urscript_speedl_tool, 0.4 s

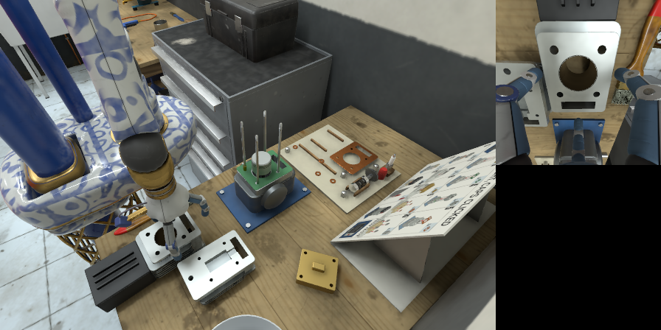R -185 551 319, 0 100 0, -10 0 99, 119, tips 0 -68 147, 59 34 147, -58 34 147. Base. Camera 622, -3 73 68, 100 4 0

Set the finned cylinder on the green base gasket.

speedl(in_tool([0.000, 0.000, 0.000, 0.00, 0.00, 0.00]), a=5)
rq_move(89)
set_thumb([0.000, 0.032, -0.001])
set_index([-0.087, -0.051, -0.007])
set_middle([-0.004, 0.002, 0.000])
set_base([0.000, 0.000, 0.000])
